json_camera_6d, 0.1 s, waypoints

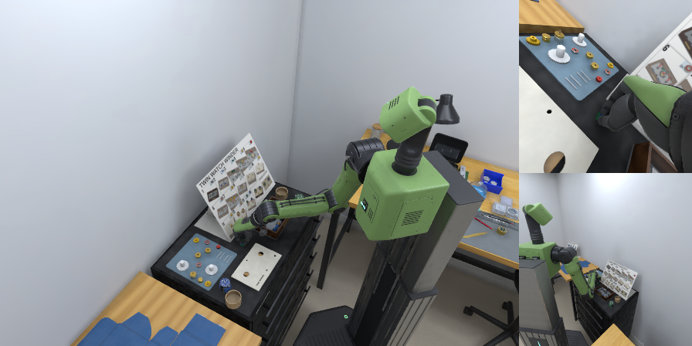R -73 289 1568, -2 77 64, -97 -17 17, 0, tips 16 36 124, 17 54 126, 6 45 62, -11 43 56. Base. Camera 2147, 2 -76 -66
{"arm": {"position": [-0.073, 0.289, 1.568], "rotation": [-0.236, 0.619, -0.749, -0.971, -0.167, 0.168], "gripper": 0.000, "thumb": [0.016, 0.036, 0.124], "index": [0.017, 0.054, 0.126], "middle": [0.006, 0.045, 0.062], "ring": [-0.011, 0.043, 0.056]}, "base": [0.000, 0.000, 0.000]}

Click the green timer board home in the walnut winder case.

{"arm": {"position": [-0.072, 0.289, 1.568], "rotation": [-0.230, 0.623, -0.748, -0.973, -0.163, 0.164], "gripper": 0.000, "thumb": [0.017, 0.045, 0.122], "index": [0.018, 0.045, 0.123], "middle": [0.006, 0.045, 0.062], "ring": [-0.011, 0.043, 0.056]}, "base": [0.000, 0.000, 0.001]}
